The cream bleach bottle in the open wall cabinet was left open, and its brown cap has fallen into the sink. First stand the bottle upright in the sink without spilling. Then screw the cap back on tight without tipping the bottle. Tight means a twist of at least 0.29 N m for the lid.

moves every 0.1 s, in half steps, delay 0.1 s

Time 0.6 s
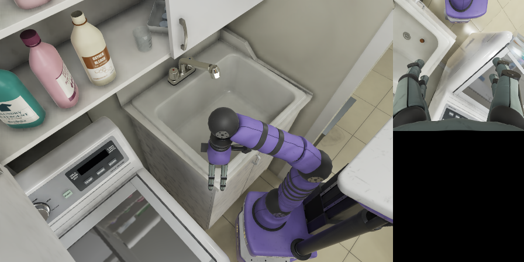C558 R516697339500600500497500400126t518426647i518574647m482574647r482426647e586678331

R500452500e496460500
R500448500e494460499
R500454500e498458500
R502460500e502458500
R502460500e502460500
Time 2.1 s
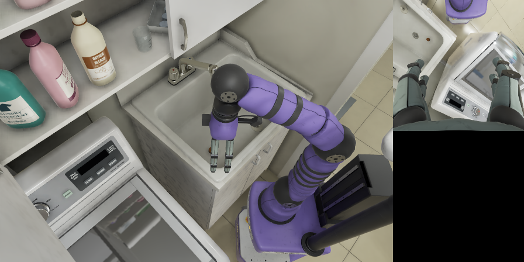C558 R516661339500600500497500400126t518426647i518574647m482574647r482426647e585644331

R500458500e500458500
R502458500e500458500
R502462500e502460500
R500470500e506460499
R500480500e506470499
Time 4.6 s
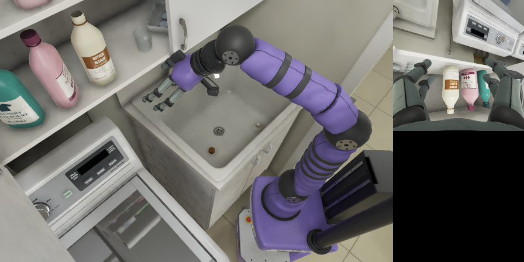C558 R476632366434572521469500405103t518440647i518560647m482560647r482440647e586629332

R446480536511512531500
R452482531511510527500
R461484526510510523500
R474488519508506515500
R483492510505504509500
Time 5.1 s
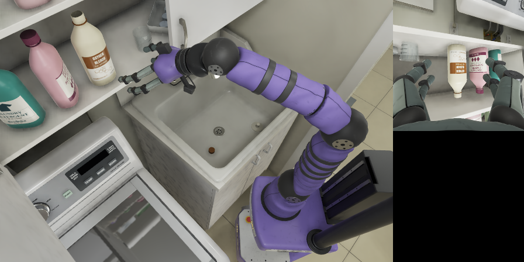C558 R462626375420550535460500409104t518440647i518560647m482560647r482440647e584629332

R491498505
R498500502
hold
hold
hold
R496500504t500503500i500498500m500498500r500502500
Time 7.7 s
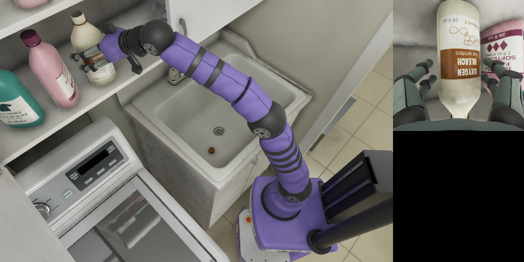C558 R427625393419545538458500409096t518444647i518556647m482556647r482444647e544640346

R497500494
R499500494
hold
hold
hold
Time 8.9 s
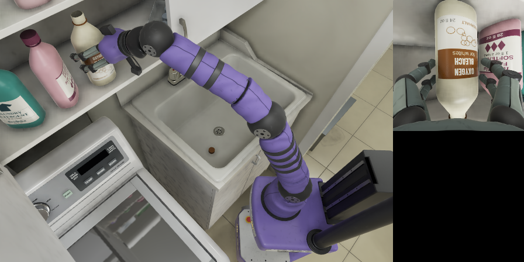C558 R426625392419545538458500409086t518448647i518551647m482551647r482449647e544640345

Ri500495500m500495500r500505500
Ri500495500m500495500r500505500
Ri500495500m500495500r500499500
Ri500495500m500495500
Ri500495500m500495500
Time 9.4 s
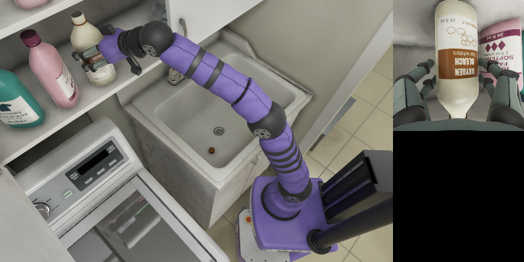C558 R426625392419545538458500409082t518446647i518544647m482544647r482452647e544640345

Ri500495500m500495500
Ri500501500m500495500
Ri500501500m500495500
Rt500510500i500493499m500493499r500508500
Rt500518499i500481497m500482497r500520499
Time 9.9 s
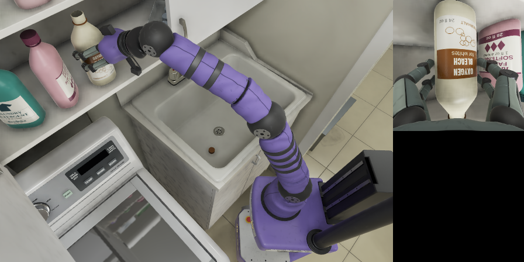C558 R426625392419545538458500409081t518446647i518543647m482539647r482450647e544640345

Rt500525498i500470494m500471493r500531496
Rt500524497i500468492m500468491r500533495
R500494500
R500490500
R502484500m500470492
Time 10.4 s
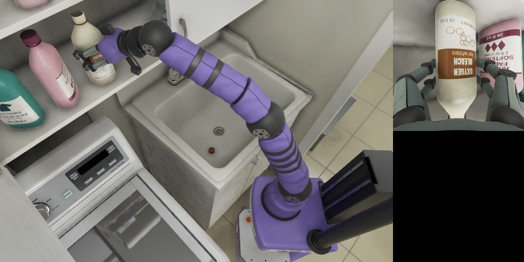C558 R426625392419546538458500409068t519454646i518538646m482536646r482455646e544640346

R504480498
R502484498
R500490500
hold
hold
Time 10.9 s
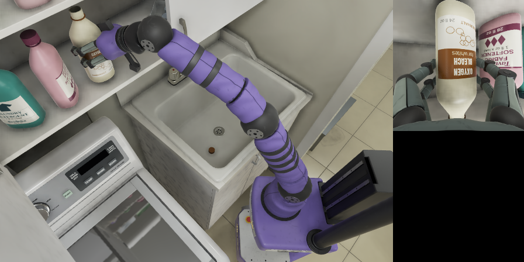C558 R426622392419545538458500409068t519454646i518538646m482536646r482455646e541642347

hold
R502496498
R504496498
R511496495
R523496488
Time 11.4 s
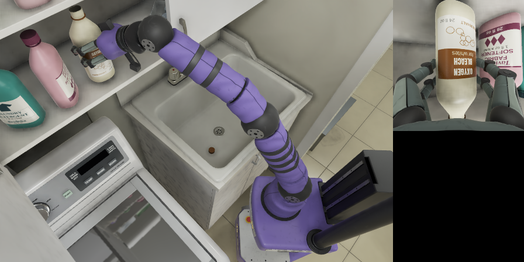C558 R426622392419545538458500409068t519454646i518538646m482536646r482455646e541642347

R545496479
R566498471
R585498463
R593500460
R594512464
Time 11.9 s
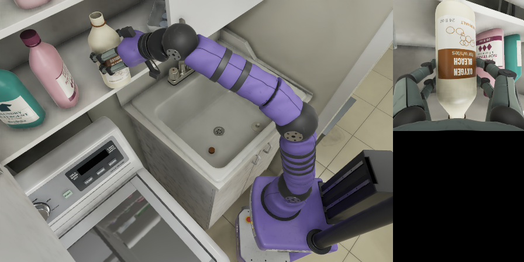C558 R442622385419545538458500409068t519454646i518538646m482536646r482455646e560633340

R591530476500502498500
R579552495498506498500
R565572511498506500500
R550584526500506500500
R541588533500508498500
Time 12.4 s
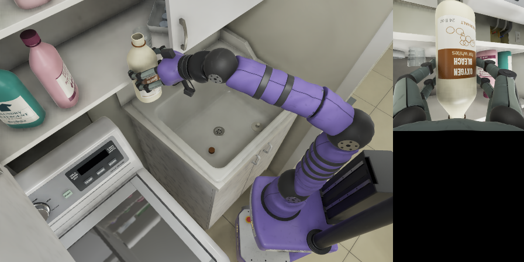C558 R463636383420545540455500411068t519454646i518538646m482536646r482455646e588629332

R535590534500508498500
R534590536500508498500
R536588536498508500500
R537588534500506500500
R534588536500506500500
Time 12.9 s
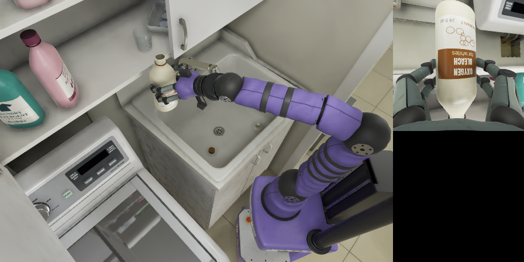C558 R473661393423545546449500414068t519454646i518538646m482536646r482455646e596629329

R534588540500508498500
R531586544500508498500
R527584547500508500500
R524584553500510500500
R520584556500510498500
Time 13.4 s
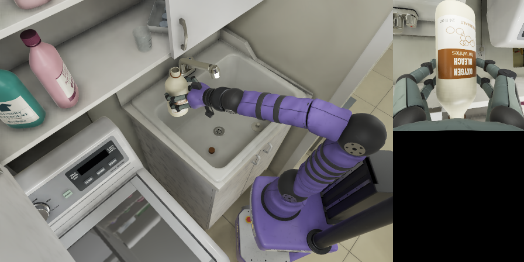C558 R482685405427545551443500418068t519454646i518538646m482536646r482455646e593629328

R517580562498508498500
R515576566498508500500
R511572570500508500500
R508572571502510500500
R506572571502510500500
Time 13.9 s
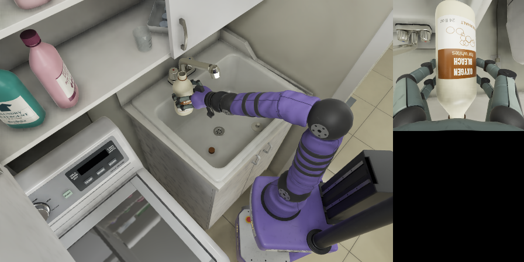C558 R485707423431546556436500423068t519454646i518538646m482536646r482455646e579629339

R507574569500508500500
R505580561500508500500
R504586553500506500500e440534570
R502592538500504500500
R501594524500504500500
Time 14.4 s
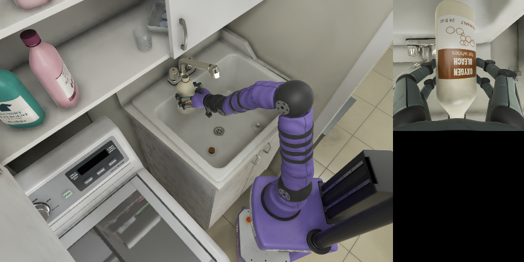C558 R486730440435546561431500427068t519454646i518538646m482536646r482455646e563636360

R504586515
R502574504
R502552500
R502530498
R502510498
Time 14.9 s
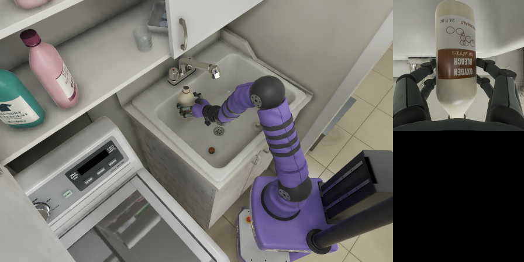C558 R486750443436546562430500428068t519454646i518538646m482536646r482455646e550647374

hold
R500498500
hold
R500500500
R502508498
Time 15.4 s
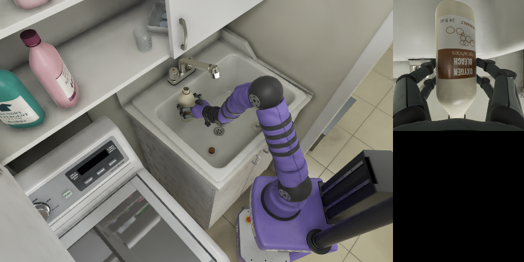C558 R486751443436546562430500428068t519454646i518538646m482536646r482455646e549648375

R502520498
R500542500e481528530
R500564500e471544543
R500584500e460562550
R500594500e456574552
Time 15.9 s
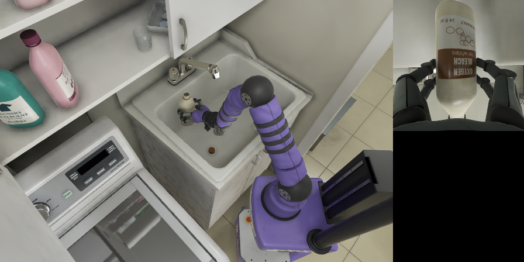C558 R486763443436546562430500428068t519454646i518538646m482536646r482455646e545654381

R500598500e456582550
R502600498e459588546
R502600498e463592542
R502598498e470592539
R502586500
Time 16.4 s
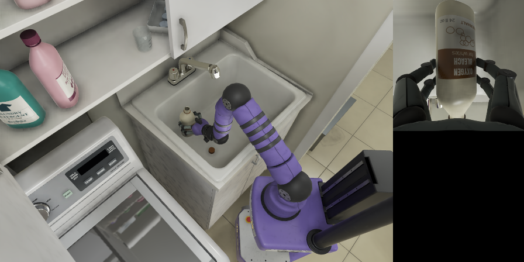C558 R486791443436545562430500428068t519454646i518538646m482536646r482455646e533677394

R500572498
R500548498
R502528498
R502512500
hold
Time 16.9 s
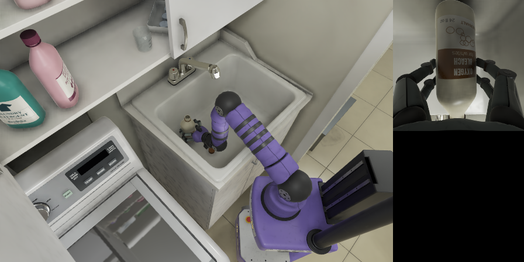C558 R487806443436546562430500428068t519454646i518538646m482536646r482455646e528694399

hold
hold
hold
hold
R500502500
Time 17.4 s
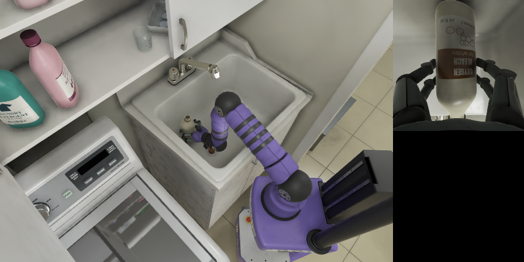C558 R486806443436546562430500428068t519454646i518538646m482536646r482455646e528695399

R500506500
R500510498
R502510498
R502508500
R500508500
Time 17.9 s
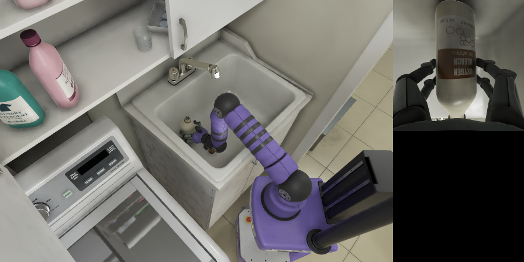C558 R486809443436546562430500428068t519454646i518538646m482536646r482455646e528697400

R500510500
R500510498
R502508500
R500498500500500500500
R502498498
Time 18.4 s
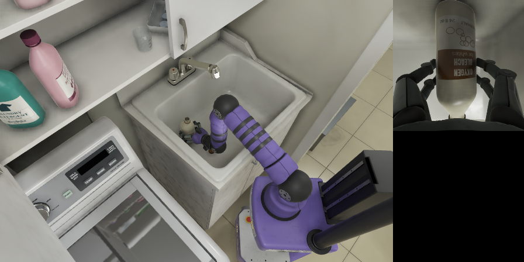C558 R486811443436545562430500428068t518454646i518538646m482536646r482455646e527699400

hold
hold
hold
R502498500
R502500500t500519498i500473494m500473494r500526496
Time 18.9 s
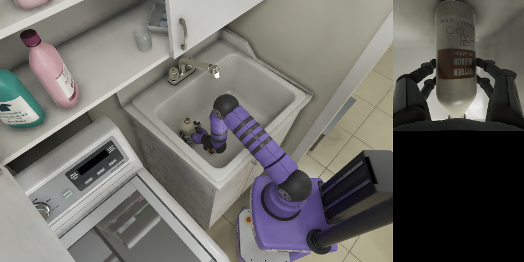C558 R486810443436545562430500428068t518454646i518538646m482536646r482455646e527699400

Rt500508499i500488498m500488498r500512499
Rt500499500i500500501m500500501r500500501
Rt500499500i500501500m500501500r500499500
Rt500499500i500501500m500501500r500499500
Rt500499500i500501499m500501499r500499499
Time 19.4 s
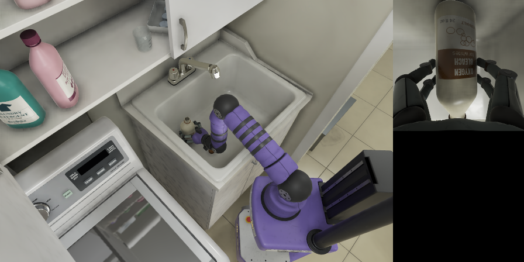C558 R486810443436545562430500428073t518452646i518541647m482539647r482452647e527699400

Rt500497500i500502500m500502500r500497500
Rt500491500i500514500m500514499r500491500
Rt500486500i500520500m500523499r500484500
Rt500485500i500520500m500523499r500485500
Rt500493500i500511500m500513500r500492500
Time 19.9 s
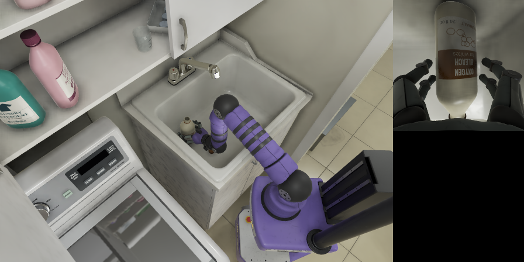C558 R486811443436545562430500428100t518440646i518556647m482556646r482440647e527699400

Rt500499500m500504500r500499500
hold
hold
hold
hold
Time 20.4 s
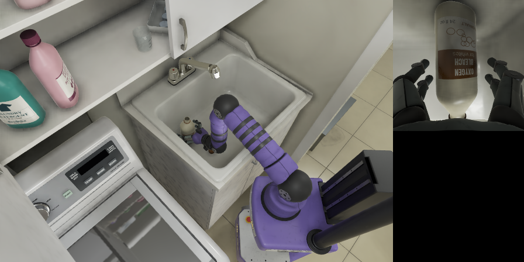C558 R486811443436545562430500428111t519436646i518564647m482564646r482436647e527699400

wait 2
R507498495496500496500t500506500i500497500m500495500r500503500
R516498486493500493500t500512500i500491500m500489500r500509500
R527500473489500489500t500513500i500489500m500487500r500512500
R538502464484500482500i500489500m500487500r500511500
R544502463478502478500i500489500m500487500r500512500
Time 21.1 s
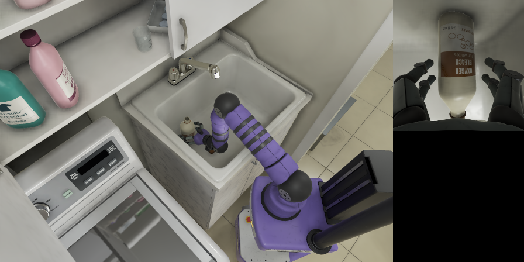C558 R490811440439552560430500428093t518447646i518556647m482555646r482444647e528695399

R546504463475504475500t500503500i500488500m500487500r500512500
R545506471475504475500t500504500i500488500m500487500r500512500
R543510478473506475500t500507500i500488500m500489500r500512500
R540512486473508475500t500508500i500490500m500495500r500505500
R537512490473508475500t500509500i500495500m500496500r500505500
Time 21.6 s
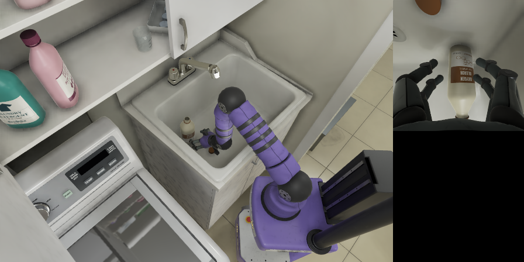C558 R501813431453573549428500430072t518453646i518541647m482538646r482459647e531683395

R535514494473508475500t500510500i500497500r500503500
R535514496472508477500t500504500i500492499m500491499r500509499
R535516494472508477500i500498500m500499500r500502500
R533516496472508477500t500502500i500497500m500498500r500503500
R530520497472508477500i500503500m500504501r500498500
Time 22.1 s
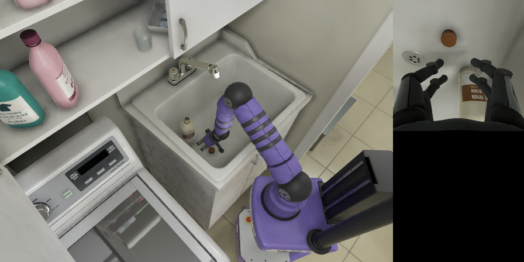C558 R513818428477593528423500437050t518464646i518530646m482529646r482469646e535678396

R526526497472508479500i500502500
R521528496474508481500
R516526498478506483500m500501500
R510520499483504488500
R504514500491502493500
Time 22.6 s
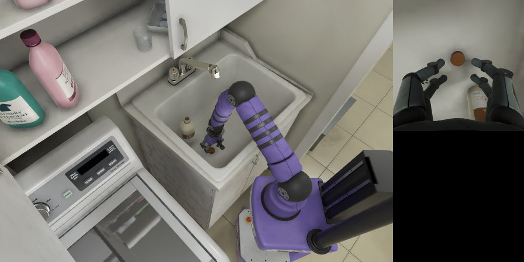C558 R520825427497600505418500442050t518467646i518533647m482533647r482467646e539683402

R502508498496502498500
hold
R500498500
hold
hold
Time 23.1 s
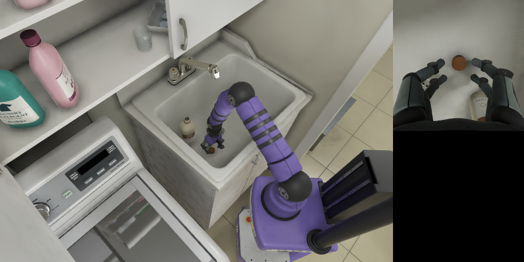C558 R521827427500600501417500444050t518467646i518533647m482533647r482467646e539686404

hold
R498508500t500505500i500495500m500495500r500505500
R496516498
R496526498t500505500i500495500m500495500
R498532500t500505500i500495500m500495500r500505500
R500528500t500505500i500495500m500495500r500505500
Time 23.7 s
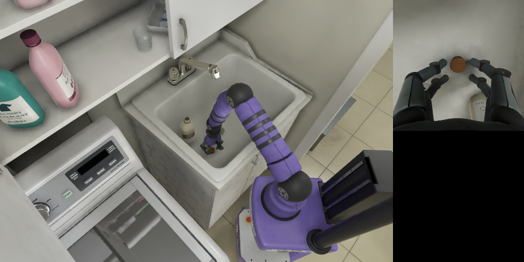C558 R520830426500600500417500444041t518471647i518528647m482529647r482471646e538689404

R500520500t500505500i500495500m500495500r500505500
R500510500t500505500i500495500m500495500r500505500
Rt500505500i500495500m500495500r500505500
Rt500505500i500495500m500495500r500505500
Rt500505500i500495500m500495500r500505500
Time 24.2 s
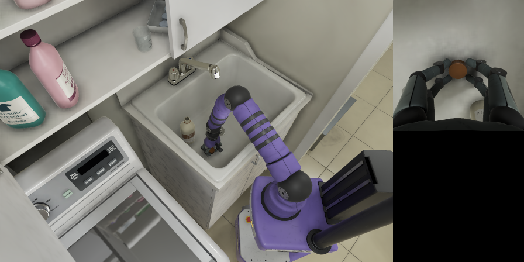C558 R520835426500600501417500444026t518479646i518521647m482522647r482478646e537693405

Rt500505500i500495500m500495500r500505500
R500498500t500499500i500499500m500495500r500505500
Rt500499500m500495500r500505500
Rm500495500r500505500
Rm500495500r500505500
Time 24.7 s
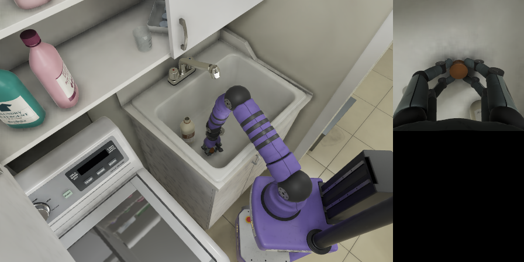C558 R520834426500600501417500444022t518481647i518519647m482515647r482485647e537693405

Rt500501500i500498500m500499500r500501500
Rt500507498i500490497m500491497r500508497
Rt500512495i500482493m500484492r500516492
Rt500513495i500481492m500481491r500519491
Ri500483493m500484492r500516492
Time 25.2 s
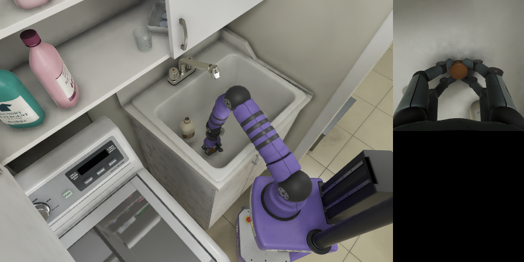C558 R520834426500600501417500444016t519484646i518516646m482511646r482489646e537693405

R500498500m500486494r500515494
R500490500500496500500
R500476502500492500500
R498456502498486500500
R496436502498480500500
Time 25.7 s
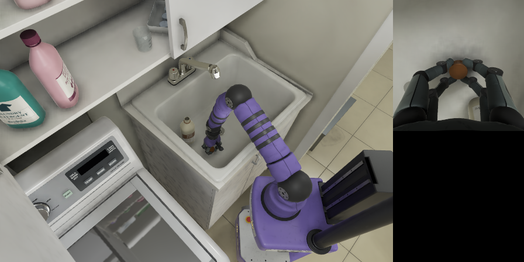C558 R520831426500600500420500440016t519484646i518516646m482510646r482489646e538691405

R496418502500474500500e519432476
R496404502500470500500
R494398501500468500500
R496400504500468500500t499512495i500481492m500484492r500517492
R493400505500468500500t499514494i500479491m500481491r500519491
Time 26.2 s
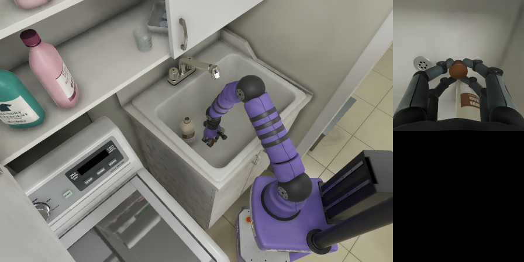C558 R519806427500600501439500421016t519484646i518516646m482510646r482489646e545672399

R491402505498466500500t499516493i500477489m500479489r500521489
R483410508498466500500m500480490
R474422513500466500500
R464436518500466500500t499513494i500481491m500484492r500517492
R455448523500466500500t499510496i500484494m500487495r500513495
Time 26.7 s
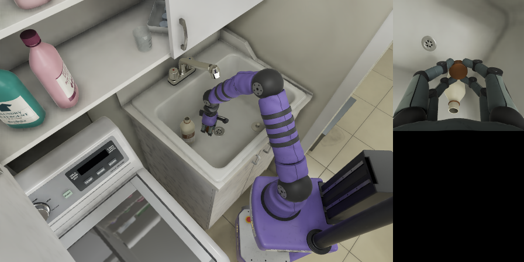C558 R514782429500600500467500406015t519485646i518515646m482509645r482490645e555658392

R449462529500466500500r501513494
R440472530500466500500
R430484535500466500500i501484493m501486494
R425494538500466500500
R432502535500470500500
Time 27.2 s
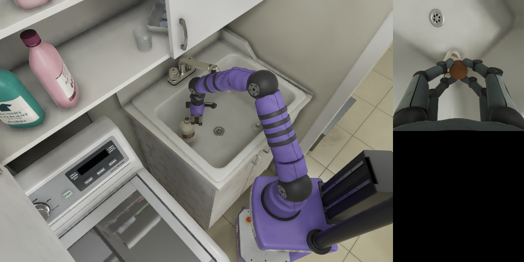C558 R497774438500600500499500400015t519484646i518516646m482510646r482490646e553663395

R443502528500476500500
R459502522500482500500
R474500513502488500500
R489500507
R498500502500500502500
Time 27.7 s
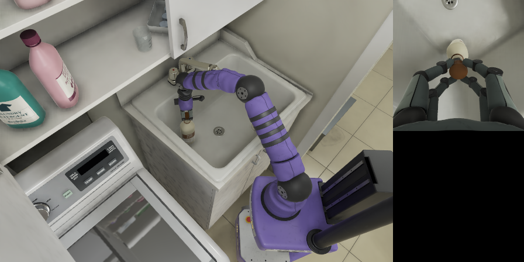C558 R485774444500600500517500402015t519484646i518516646m482510646r482490646e545674400

hold
hold
R500498498
hold
hold
hold
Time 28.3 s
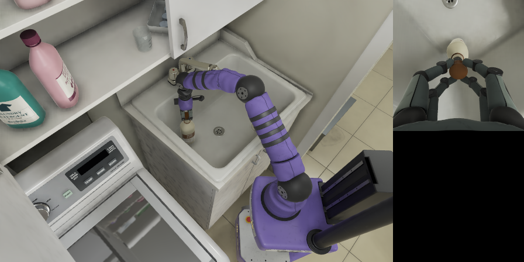C558 R485774444500600500517500401015t519484646i518516646m482510646r482490646e545674400

R502508502i501483493m501486494r501513494
R502518502
R502522502
R500518502
R500510500i501483493m501487494r501513494
Ri501483493m501487494r501513494
